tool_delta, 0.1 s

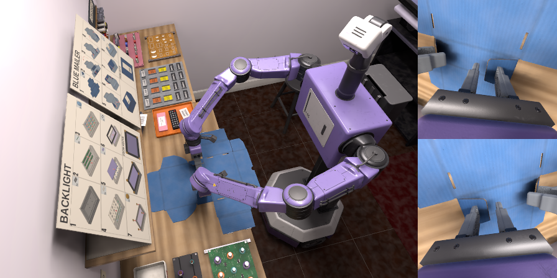R -117 1132 663, 6 95 -30, 21 -31 -93, 36. L -91 1134 541, -7 95 30, 20 31 -93, 35. Base. Camera 1184, -5 82 57, 100 6 0

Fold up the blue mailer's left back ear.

R527499451501496480497 L512497459502499518500 B500500500
